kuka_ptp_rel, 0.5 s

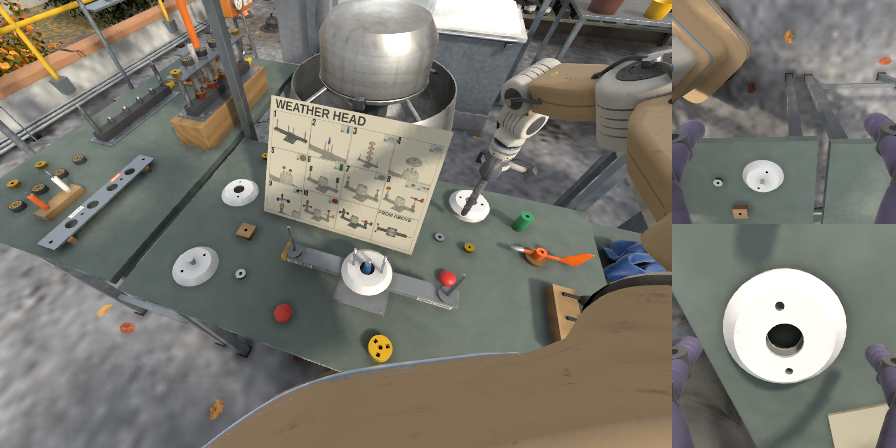R joints 87 50 -122 46 -62 22 -29, 409 -567 51, 0 0 -100, -52 85 0, 122, tips 0 -69 146, 0 69 146. L joints 140 59 -132 117 -82 21 11, 322 410 252, 0 0 -100, 63 78 0, 119, tips 0 68 146, 0 -68 147. Torso joints 602. Base. Camera 84 -28 602, 55 -22 -81, -37 -93 0

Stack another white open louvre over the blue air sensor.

R: PTP_REL {A1 -5.51, A2 -2.97, A3 -0.25, A4 -5.48, A5 4.20, A6 2.36, A7 0.25}
R: GRIP(121.6)
L: PTP_REL {A1 0.05, A2 0.06, A3 0.00, A4 0.08, A5 -0.03, A6 -0.01, A7 0.03}
L: GRIP(118.3)
